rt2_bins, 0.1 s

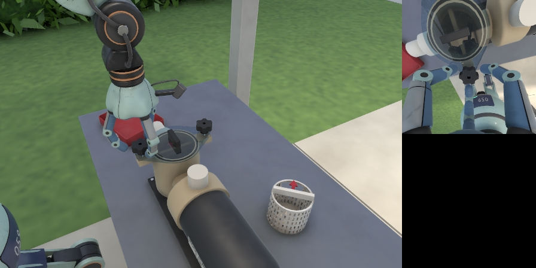R 331 -17 849, -1 1 -100, -72 -69 0, 50, tips 0 -33 146, 28 17 147, -29 17 147. Base. Camera 242 -492 1248, 34 70 -63, 89 -45 -2

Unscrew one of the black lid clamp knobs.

0 128 128 128 128 128 128 173 128 132 128 124 125 128 132 126 128 128 128 128
